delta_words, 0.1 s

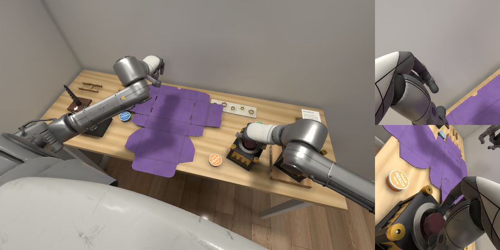R 241 600 319, 13 96 23, -87 0 50, 21, tips 15 24 122, 17 75 123, 7 48 68, -11 46 61. L -122 517 596, 5 95 31, -31 31 -90, 14, tips 16 -29 122, 18 -72 124, 6 -47 80, -11 -44 71. Base. Head 24 56. Camera 1510, 0 83 56, 100 0 0

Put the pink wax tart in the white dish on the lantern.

R right 0 tipaway 0 close 15t500504499i501496499m500500500r500501500 L right 0 close 1t500500500i500500500m500500500r500500500 B500500500 E499500
